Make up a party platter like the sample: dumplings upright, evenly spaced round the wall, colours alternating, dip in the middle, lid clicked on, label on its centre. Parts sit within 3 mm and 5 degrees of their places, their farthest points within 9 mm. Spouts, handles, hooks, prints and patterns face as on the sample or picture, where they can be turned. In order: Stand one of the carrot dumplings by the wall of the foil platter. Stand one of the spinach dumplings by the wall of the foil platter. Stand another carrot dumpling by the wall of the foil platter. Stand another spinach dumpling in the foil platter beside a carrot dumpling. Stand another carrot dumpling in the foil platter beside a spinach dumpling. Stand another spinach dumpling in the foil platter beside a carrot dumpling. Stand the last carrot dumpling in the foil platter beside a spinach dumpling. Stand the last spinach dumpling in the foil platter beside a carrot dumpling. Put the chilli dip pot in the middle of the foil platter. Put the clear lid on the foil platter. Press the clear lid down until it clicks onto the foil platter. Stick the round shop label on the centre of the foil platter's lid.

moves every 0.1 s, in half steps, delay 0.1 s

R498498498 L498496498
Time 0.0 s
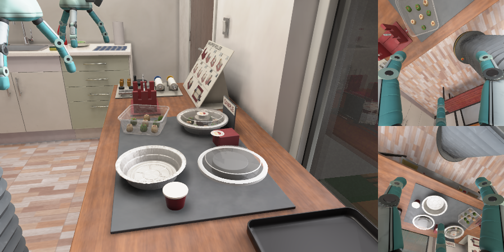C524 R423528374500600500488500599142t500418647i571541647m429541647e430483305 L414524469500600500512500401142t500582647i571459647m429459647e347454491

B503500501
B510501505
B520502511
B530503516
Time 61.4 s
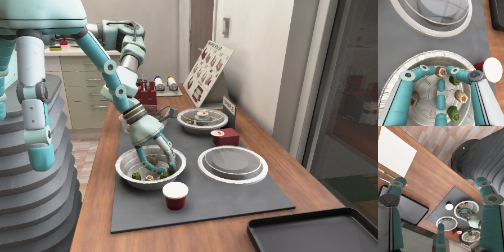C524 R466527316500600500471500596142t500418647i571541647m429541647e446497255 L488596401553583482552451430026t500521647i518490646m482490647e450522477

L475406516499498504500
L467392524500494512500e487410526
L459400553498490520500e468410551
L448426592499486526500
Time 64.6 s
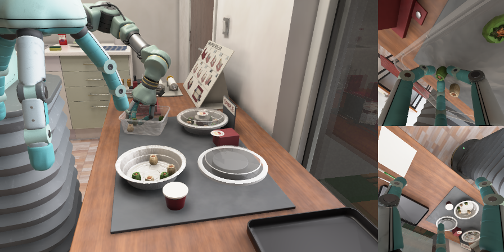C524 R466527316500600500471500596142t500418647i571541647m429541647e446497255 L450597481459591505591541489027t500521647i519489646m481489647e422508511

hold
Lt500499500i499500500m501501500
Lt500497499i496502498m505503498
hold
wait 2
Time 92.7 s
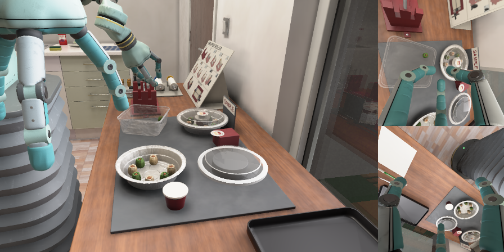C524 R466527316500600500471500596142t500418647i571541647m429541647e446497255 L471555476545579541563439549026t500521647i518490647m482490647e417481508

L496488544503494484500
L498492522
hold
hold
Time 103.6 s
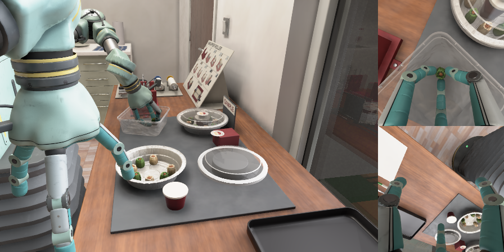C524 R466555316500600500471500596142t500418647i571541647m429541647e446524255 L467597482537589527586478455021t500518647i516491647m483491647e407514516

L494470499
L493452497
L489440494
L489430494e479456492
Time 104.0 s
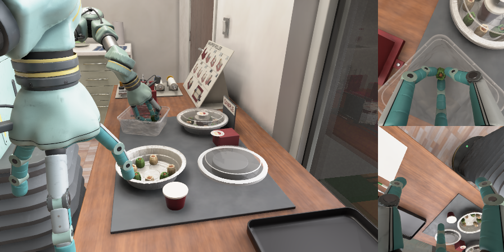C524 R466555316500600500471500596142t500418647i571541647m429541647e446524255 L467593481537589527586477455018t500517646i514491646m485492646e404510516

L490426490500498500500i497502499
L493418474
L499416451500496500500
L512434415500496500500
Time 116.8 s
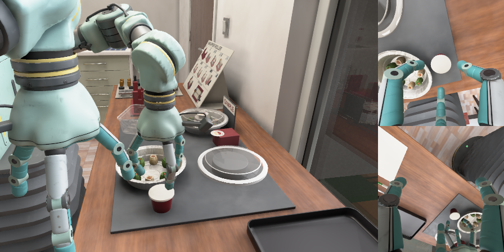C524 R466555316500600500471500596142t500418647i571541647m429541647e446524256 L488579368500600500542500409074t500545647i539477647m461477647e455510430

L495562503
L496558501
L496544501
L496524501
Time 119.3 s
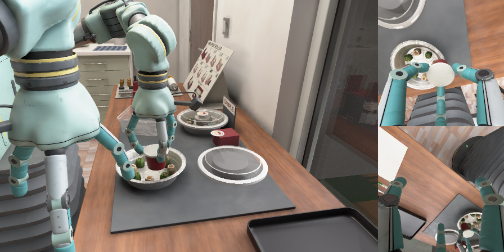C524 R466555316500600500471500596142t500418647i571541647m429541647e446524256 L482573383500600500542500409053t500534646i530483646m470482646e453505444

L465526599
L473536566
L485534536
L493524515
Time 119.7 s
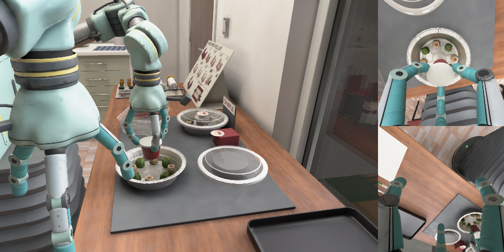C524 R466555316500600500471500596142t500418647i571541647m429541647e446524255 L477578399500600500542500409053t500534646i530483646m470482646e450507463

hold
hold
hold
hold
L496512501
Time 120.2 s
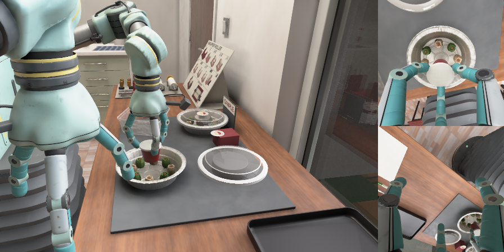C524 R466555316500600500471500596142t500418647i571541647m429541647e446524255 L477580400500600500542500409053t500534646i530483646m470482646e450508464

L496530501
L496550501
L496560501
L496552501
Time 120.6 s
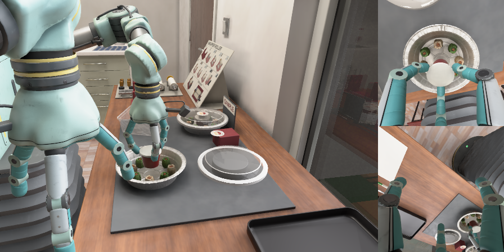C524 R466555316500600500471500596142t500418647i571541647m429541647e446524255 L477586400500600500542500409053t500534646i530483646m470482646e451511464

L496538501
L498520500
hold
hold
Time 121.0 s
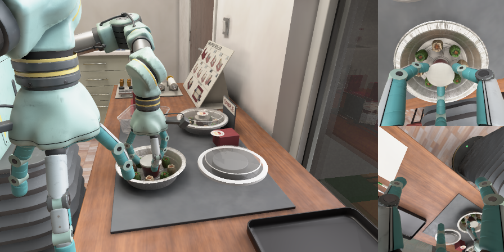C524 R466555316500600500471500596142t500418647i571541647m429541647e446524255 L477592399500600500542500409053t500533646i530483646m470482646e453516463

L498498502
hold
Lm509504498
hold
L500494502
hold
L502498502
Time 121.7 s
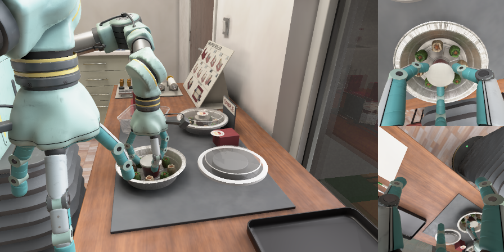C524 R466555316500600500471500596142t500418647i571541647m429541647e446524255 L477592399500600500542500409053t500533646i530483646m470482646e453516463

hold
hold
L498500500
hold
hold
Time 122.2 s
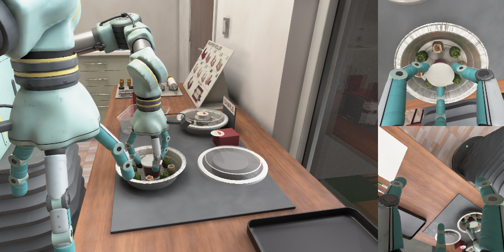C524 R466555316500600500471500596142t500418647i571541647m429541647e446524255 L477592400500600500542500409053t500533646i530483646m470481646e453516463

Lm508506497
Lt500495499i494504499m506505499
Lt500498500i498501500m502502500
Lt500501500i501500500m499499500
Lt500502500i502499500m498499500
Lt500503500i503498500m497498500
Lt500504500i504498500m496498500
Lt500506500i504498500m496498500
hold
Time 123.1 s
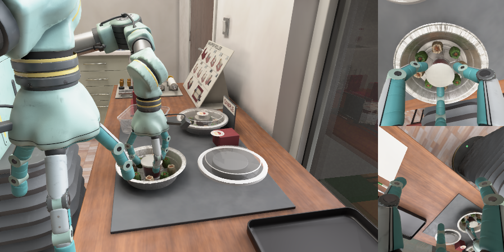C524 R466555316500600500471500596142t500418647i571541647m429541647e446524255 L477593399500600500542500409061t500537647i534480646m467480647e453516463

hold
hold
L498494502t500501500m499500500
L498486502
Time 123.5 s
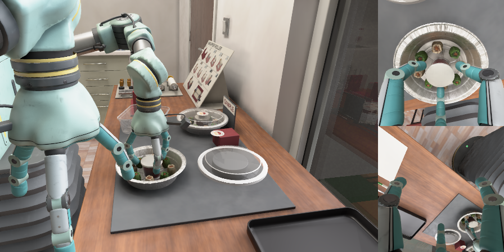C524 R466555316500600500471500596142t500418647i571541647m429541647e446524255 L477592399500600500542500409067t500541647i536480646m464479646e453516463

L498472502
L498448502
L498432502
L496432501
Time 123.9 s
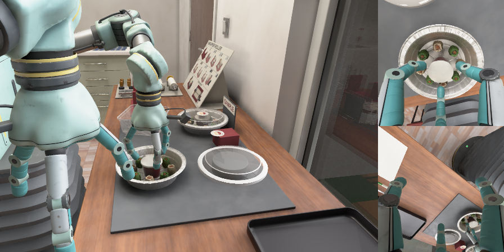C524 R466555316500600500471500596142t500418647i571541647m429541647e446524255 L477586400500600500542500409067t500542647i536480646m464479646e452511463

L496446501
L496466501
hold
hold
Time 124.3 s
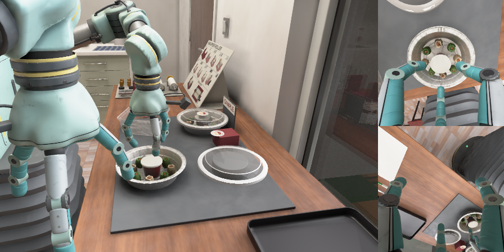C524 R466555316500600500471500596142t500418647i571541647m429541647e446524255 L477579400500600500542500409068t500542647i536480646m464479646e450507463

hold
hold
R504500513500496500500 L498482502
R515502527500492500500 L497464506
R535508553500484500500 L491434525
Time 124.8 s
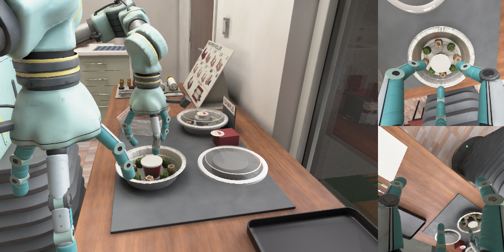C524 R466555317500600500470500595142t500418647i571541647m429541647e446524256 L477578399500600500541500409068t500542647i536480646m464479646e450507463

R553512577500476500500 L484416552
R570516603500466498500 L473422591
R581520619500458498500 L463442621
R588522626500450498500 L457460641
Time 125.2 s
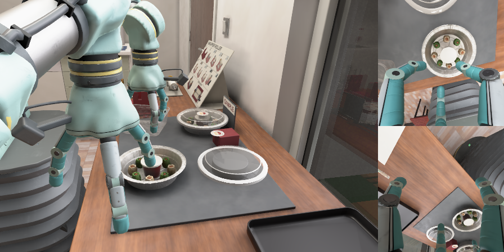C524 R476558329499600500456500590142t500418647i571541647m429541647e457521264 L475566409500600500542500409068t500542647i536480646m464479646e444499470

R590524629500442498500 L456468648
R590524627500436498500 L454470648
R588524625502434498500 L454472646
R588522625502434498500 L454472646
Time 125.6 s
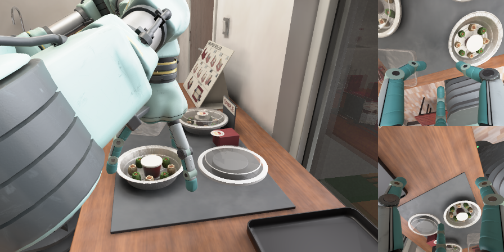C524 R491562351499600499429500570142t500418647i571541647m429541647e474518282 L468560434500600500542500409068t500542647i536480646m464479646e430497490

R590522627502434498500 L454472646
R592522627500434498500 L457474642
R592522627500434498500 L459476633
R592522625500438498500 L468480604
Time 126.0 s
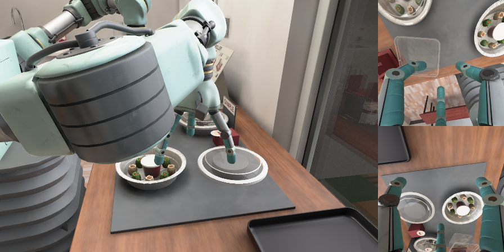C524 R509567375499600500406499534142t500418647i571541647m429541647e486517310 L460556461500600500542500409068t500542647i536480646m464479646e408497509

R591522623500442498500 L476484573
R591524623501450496500 L487490538
R590526619503458496500
R578542602503466496500
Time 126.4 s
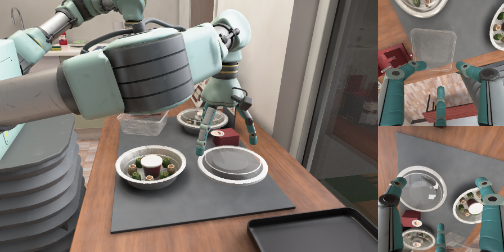C524 R522571394499600499400499506142t500418647i571541647m429541647e489517329 L457554470500600500541500409068t500542647i536480646m464479646e401498512

R562558581502472498500
R540560548500480498500
R520548522500486498500
R507528503
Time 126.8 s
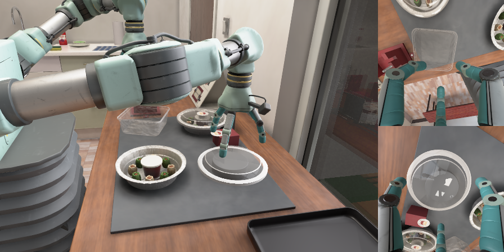C524 R532580408499600500400499490142t500418647i571541647m429541647e489522351 L457554471500600500542500409068t500542647i536480646m464479646e400498513

hold
hold
R496498497
hold
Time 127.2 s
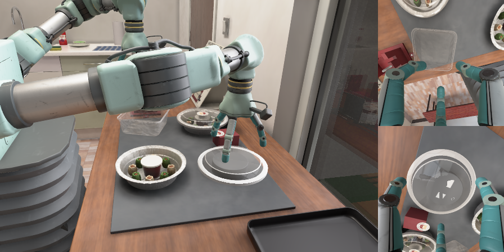C524 R533583408500600500401500488142t500418647i571541647m429541647e489525353 L457554471500600500541500409068t500542647i536480646m464479646e400498512

hold
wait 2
R497496493 L499496494
hold
L499496494
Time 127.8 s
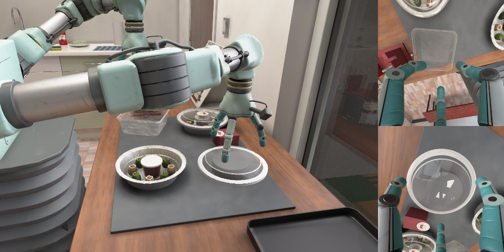C524 R533583408500600500401500488142t500418647i571541647m429541647e489525353 L457554471500600500542500409068t500542647i536480646m464479646e400498512

hold
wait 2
Rt500499499i501501499m499501499
Rt500493496i507504496m493504496
Rt500483490i515509491m485509491
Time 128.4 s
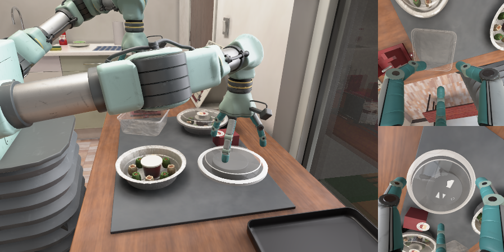C524 R533583408500600500401500488142t500418647i571541647m429541647e489525352 L457554470500600500542500409068t500542647i536480646m464479646e401498512

Rt500477484i521512485m479512485
Rt500479484i519511485m481511485
hold
Rt500495495
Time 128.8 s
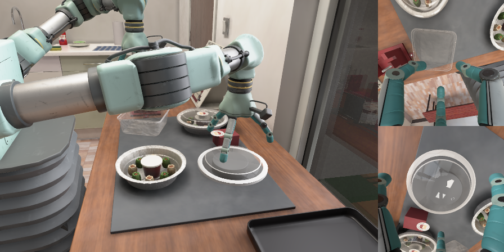C524 R533583408500600500401500488142t500394630i592553632m408553632e489525352 L457554470500600500542500409068t500542647i536480646m464479646e401498512

hold
hold
R496512497
R496530497
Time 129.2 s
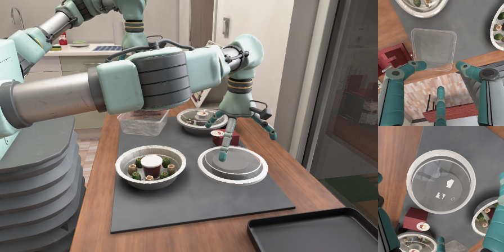C524 R533583408500600500401500488142t500391627i595555629m405555629e489525352 L457554470500600500542500409068t500542647i536480646m464479646e401498512

R497556495
R499572496
R497570495
R497554495
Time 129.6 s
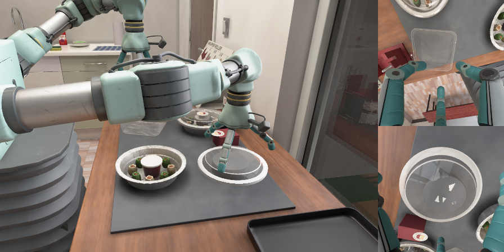C524 R533592408500600500401500488142t500391627i595555629m405555629e489529352 L457554470500600500542500409068t500542647i536480646m464479646e401498512

R496530497
hold
R496502497
hold
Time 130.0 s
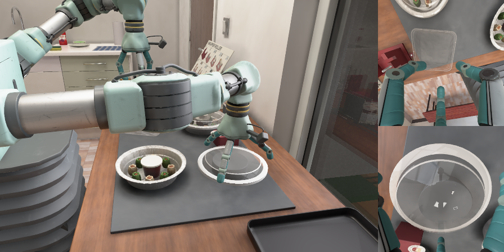C524 R533598408500600500401500488142t500391627i595555629m405555629e490534351 L457554470500600500542500409068t500542647i536480646m464479646e401498512

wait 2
R498502498
R500506498
R500510498
R498512498
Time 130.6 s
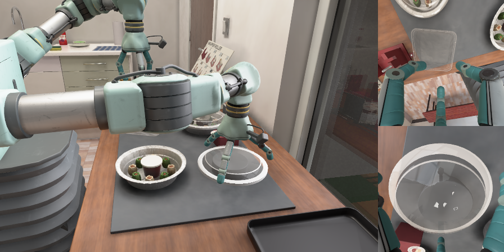C524 R533599408500600500401500489142t500391627i595555629m405555629e490535352 L457554470500600500542500409068t500542647i536480646m464479646e401498512

R496512497
R496512497
hold
hold
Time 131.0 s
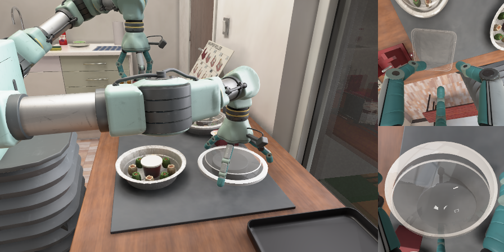C524 R533601408500600500401500488142t500391627i595555629m405555629e490536352 L457554470500600500542500409068t500542647i536480646m464479646e401498512

hold
hold
Rt500508507i492495505m508495505
Rt500512510i489493508m511493508
Ri489493508m511494508
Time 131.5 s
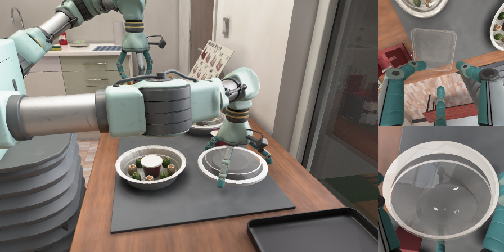C524 R533601408500600500401500488142t500395631i591552632m409552632e490536352 L457554470500600500542500409068t500542647i536480646m464479646e401498512

R499500496t500503502i498500502m502500502
Rt500507504i492497506m507497506
Rt500511506i486493510m514492510
Rt500512506i484490511m516490511
hold
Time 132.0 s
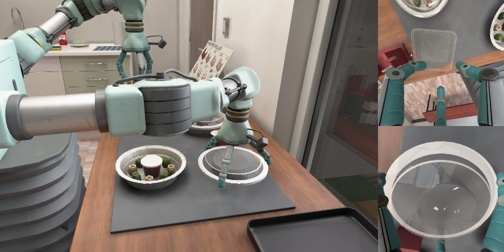C524 R533601408500600500401500488142t500397632i591552632m409552633e490536352 L457554470500600500542500409068t500542647i536480646m464479646e401498512

R496502497
Rt500510506m515492510
R496498497i485492510
R496490497
R496474497
R499454496
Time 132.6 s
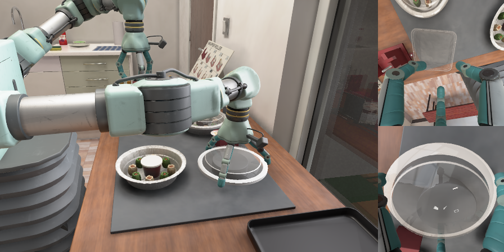C524 R533601408500600500401500488142t500397632i589552633m411552633e490536352 L457554470500600500542500409068t500542647i536480646m464479646e401498512

R499438496
R496430497
R493426497
R487424495
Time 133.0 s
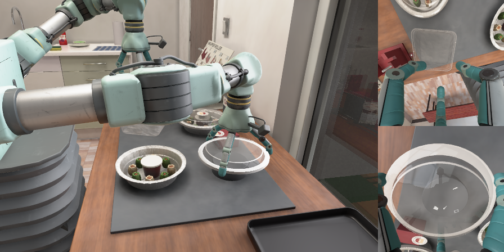C524 R533590408500600500401500488142t500397632i589552634m411552634e489529351 L457554470500600500542500409068t500542647i536480646m464479646e401498512

R465432493
R433450487i488492508m512492508
R405470484
R392486480
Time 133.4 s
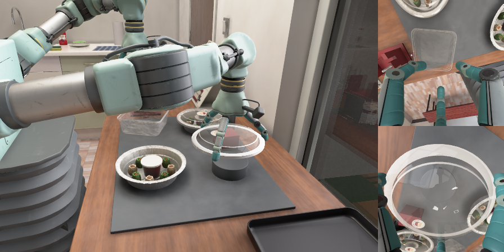C524 R526581407500600500401500488142t500397632i588551634m412551634e489523348 L457554470500600500542500409068t500542647i536480646m464479646e401498512

R386494480
R384498480
R383498482t500511506
R383498482e502514466
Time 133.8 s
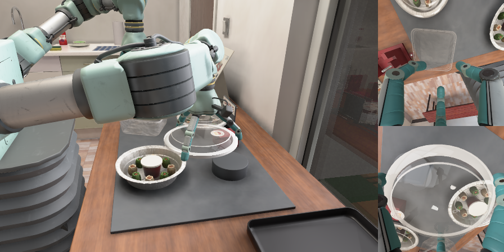C524 R505580404501600500401501488142t500397632i588551634m412551634e490522334 L457554470500600500542500409068t500542647i536480646m464479646e401498512

R383498482 L498498498
R384500480
R392512482
R405534484
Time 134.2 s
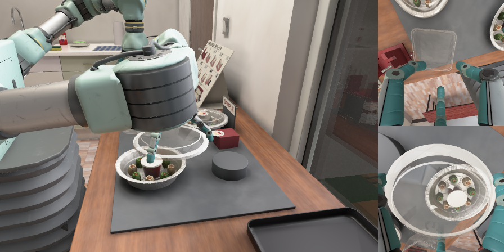C524 R488580401501600500401501489142t500398632i588551634m412551634e490523331 L457554470500600500542500409068t500542647i536480646m464479646e401498512

R429548489
R457550492t500511506i490492507m510493507
R480536496
R493520497
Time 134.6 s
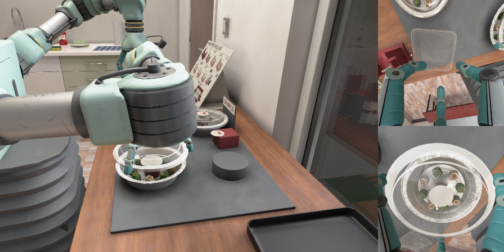C524 R477588400500600500401500489142t500398632i588551635m412551634e491529331 L457554470500600500542500409068t500542647i536480646m464479646e401498512

hold
hold
hold
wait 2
R500498500
